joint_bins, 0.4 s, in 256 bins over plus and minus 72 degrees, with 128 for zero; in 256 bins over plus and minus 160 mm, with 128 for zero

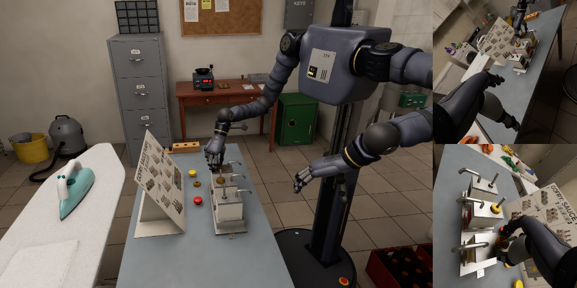R joints 9 20 -23 99 -150 63 167, 497 -135 147, 0 0 -100, 81 59 0, 39, tips 15 21 124, 23 74 125, 6 74 125, -10 40 66, -21 39 60. L joints 74 91 -91 109 114 -46 -51, 419 381 327, 0 0 -100, -57 82 0, 96, tips 15 12 123, 21 -106 124, 4 -106 125, -13 -107 122, -28 -104 102. Torso joints 935. Base. Camera 934 839 807, -36 -81 -46, -91 41 -2

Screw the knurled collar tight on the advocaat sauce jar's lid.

151 136 116 103 182 144 53 104 128 128 128 128 127 128 128 128 128 128 128 128 128 128 128 128 128 128 128 128 128 128 255 128 128 128 128 128 128 128 128 128 128 128 128 128 128 128 128 128 128 128
